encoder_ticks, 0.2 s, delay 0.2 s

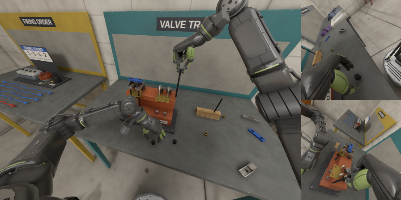R joints 97 12 -47 62 91 -98 -22, 534 -21 359, 0 0 -100, 25 97 0, 0, tips 16 33 124, 17 51 125, 6 44 66, -10 42 59, -21 41 54. L joints 58 42 -63 117 86 -70 -25, 369 58 59, 0 1 -100, 2 100 1, 47, tips 15 -16 125, 23 -78 126, 7 -78 125, -10 -40 66, -22 -39 59. Torso joints 415. Base. Camera 108 18 534, 75 15 -64, 20 -98 0
3152,2188,1508,2749,3078,933,1797,0,16,33,124,17,51,125,6,44,66,-10,42,59,-21,41,54,2713,2524,1330,3382,3024,1246,1768,47,15,-16,125,23,-78,126,7,-78,125,-10,-40,66,-22,-39,59,415,0,0,2048

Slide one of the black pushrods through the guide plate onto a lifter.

3208,2085,1431,2649,3123,994,1781,0,16,41,122,17,49,124,6,45,65,-10,42,59,-21,41,54,2713,2523,1330,3380,3025,1246,1768,47,15,-15,125,23,-78,126,7,-78,126,-10,-40,66,-21,-39,60,415,0,0,2048
